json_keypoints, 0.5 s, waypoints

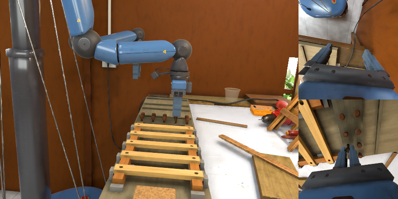R 467 -251 88, 0 0 -100, 22 98 0, 13. L 364 305 137, 0 -1 -100, 21 98 -1, 94. Base. Camera 241 -1128 349, 13 96 -24, 99 -13 4
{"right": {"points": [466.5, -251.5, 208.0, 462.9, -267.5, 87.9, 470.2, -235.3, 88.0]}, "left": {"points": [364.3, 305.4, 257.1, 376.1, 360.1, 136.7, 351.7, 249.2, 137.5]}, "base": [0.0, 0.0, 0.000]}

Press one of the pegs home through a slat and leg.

{"right": {"points": [481.9, -312.0, 241.3, 479.8, -321.5, 121.3, 484.2, -302.0, 121.4]}, "left": {"points": [364.3, 305.6, 257.4, 376.1, 360.3, 137.0, 351.7, 249.3, 137.8]}, "base": [0.2, 0.1, 0.000]}
